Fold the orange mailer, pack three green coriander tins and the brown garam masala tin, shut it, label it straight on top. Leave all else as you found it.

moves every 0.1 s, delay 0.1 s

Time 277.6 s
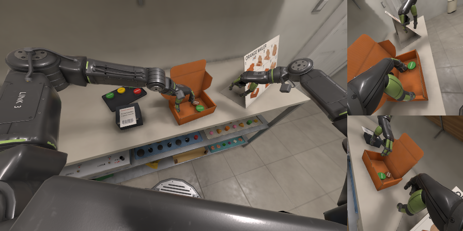C554 R576604362478597514418474551029t515516624i515577625m506543574r490541566l478539559e615567272 L506610346515599495425508434070t515496625i524411625m506411625r490459566l479461559e411545317 E508554

L450498482500499502500
L449497487502498504500
L449497496505495507500
L451496505508491510500e476494477
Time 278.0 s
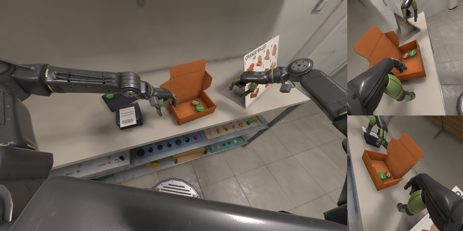C554 R576604362478597514418474551029t515516624i515577625m506543574r490541566l478539559e615567272 L485609340511599498427507432070t515496625i524411625m506411625r490459566l479461559e392545305 E508554

L455495515511488514500
L459495524513486516500
L463496531512486516500
L466497535511488514500
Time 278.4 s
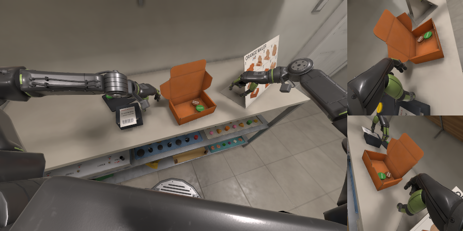C554 R576604363479597514418474551029t515516624i515577625m506543574r490541566l478539559e615567272 L465607348490599514439505421070t515496625i524411625m506411625r490459566l479461559e384543298 E508554

L468498538509490511500
L469499540506493507500e503499503
L471500542503495504500e503497503
L472500543
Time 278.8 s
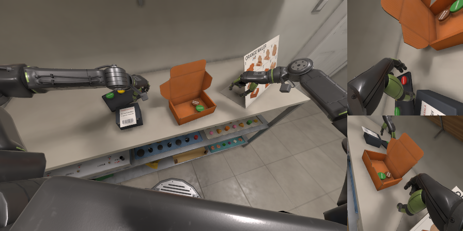C554 R576604363479597514418474551029t515516624i515577625m506543574r490541566l478539559e615567272 L450607366474594522449506414070t515496625i524411625m506411625r490459566l479461559e385543299 E508554

L473501544501498500500
L474500544501498500500
L474500544501498500500
L473500544501498500500e515500514
